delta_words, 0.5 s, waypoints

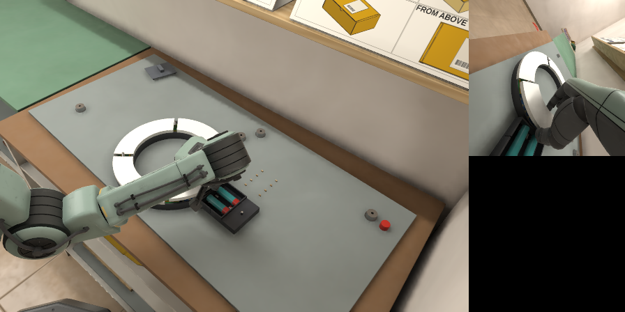R -37 689 586, 25 93 28, -75 0 66, 26, tips 20 25 148, 19 87 150, 8 54 76, -13 51 68. Base. Camera 1510, 4 72 69, 100 -5 0

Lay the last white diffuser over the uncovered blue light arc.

R down 12 tipaway 0 close 15t502526493i504473493m500500500r500500500 B500500500
